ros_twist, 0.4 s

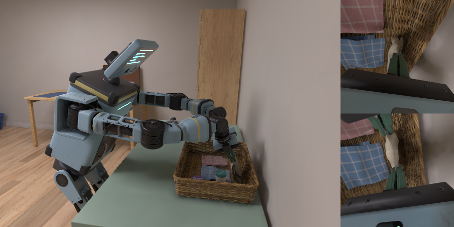R 723 -49 116, 39 24 -89, 91 1 40, 3. L 721 47 113, 40 -23 -89, 91 0 41, 3. Base. Camera 642 -1174 622, -19 95 -25, 98 20 1

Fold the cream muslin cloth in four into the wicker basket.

right_twist: {linear: {x: -0.067, y: -0.002, z: -0.021}, angular: {x: 0.00, y: 0.04, z: 0.00}}
right_gripper: {position: 0.001}
left_twist: {linear: {x: -0.067, y: 0.000, z: -0.021}, angular: {x: 0.00, y: 0.05, z: -0.01}}
left_gripper: {position: 0.001}
cmd_vel: {linear: {x: 0.000, y: 0.000}, angular: {z: 0.000}}
